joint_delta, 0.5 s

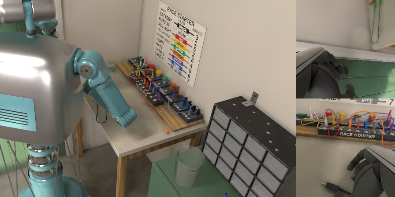R joints 8 34 -47 125 -26 -91 130, 415 -209 21, 54 24 -80, 40 -92 0, 33, tips 16 14 110, 15 80 111, 6 43 74. L joints 118 16 -94 129 76 -113 91, 383 102 295, 4 50 -87, -99 10 1, 12, tips 18 -28 107, 17 -66 108, 7 -44 74. Torso joints 315. Base. Camera -930 -583 994, 81 7 -58, 15 -98 9

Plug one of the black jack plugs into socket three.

R523490497444514536507501t500500500i500500500m500500500 L500500500500500500500501t500500500i500500500m500500500 B500500500
